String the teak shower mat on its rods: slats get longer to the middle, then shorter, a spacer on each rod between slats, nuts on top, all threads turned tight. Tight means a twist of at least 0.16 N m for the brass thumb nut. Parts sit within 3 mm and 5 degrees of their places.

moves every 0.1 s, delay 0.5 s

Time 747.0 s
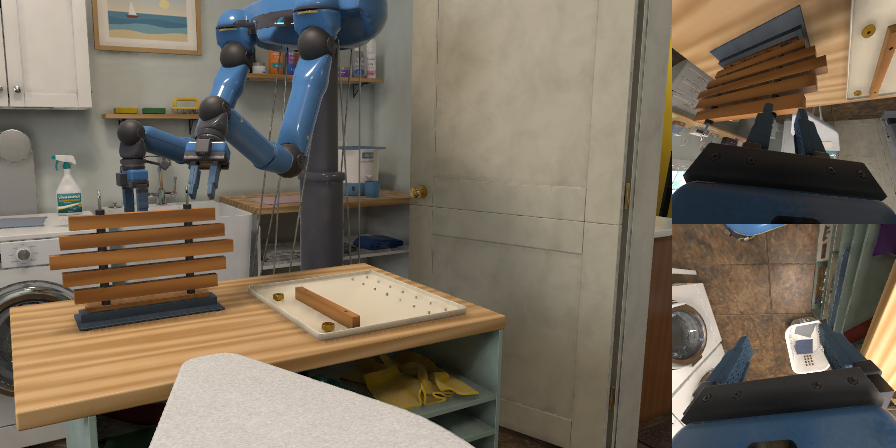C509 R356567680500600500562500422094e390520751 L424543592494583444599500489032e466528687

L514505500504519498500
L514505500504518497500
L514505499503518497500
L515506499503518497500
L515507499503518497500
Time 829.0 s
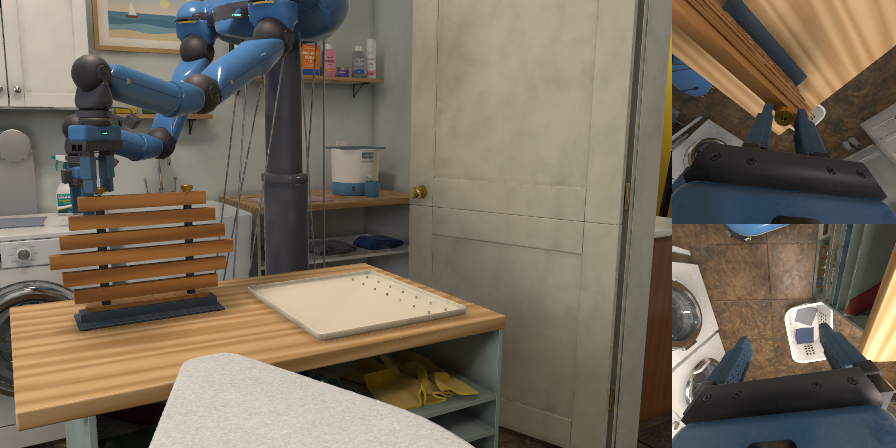C509 R326563663500600500562500422094e360517734 L379537559500600500465500406032e417484629

L501499500500446500500
L500499501500445501500
L500499501500445501500
L500500500500445500500
L500500500500445500500
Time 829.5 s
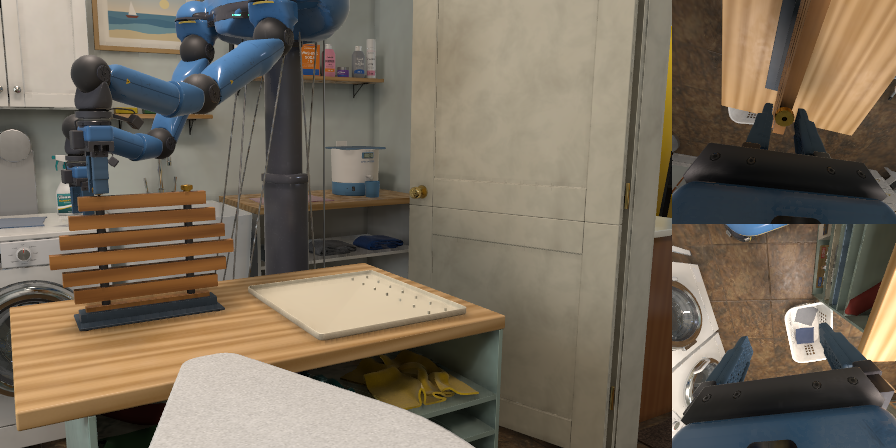C509 R326563663500600500562500422094e360517734 L379537559500600500564500423032e416484629

L500500500500445500500
L500500500500446500500
L500499500500446500500
L500499501500445501500
L501499501500445501500
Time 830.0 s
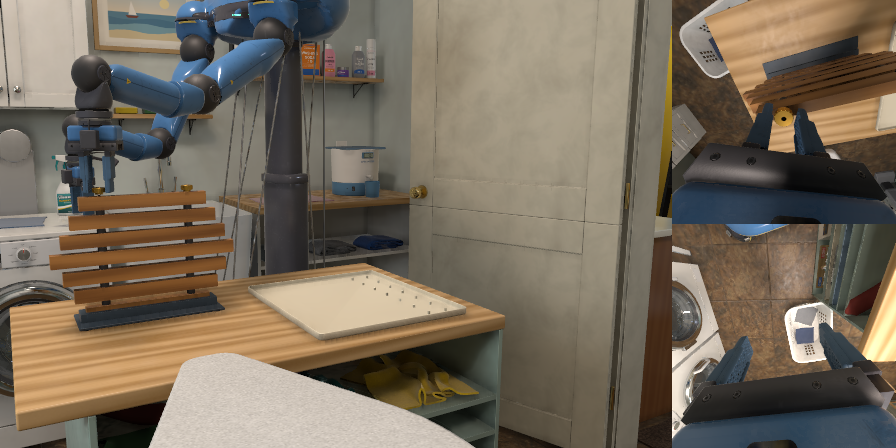C509 R326563663500600500562500422094e360517734 L379537559500600500599500516032e417484629

L501500500500445500500
L500500500500445500500
L500499500500446500500
L500499501500446500500
L500500500500449500500
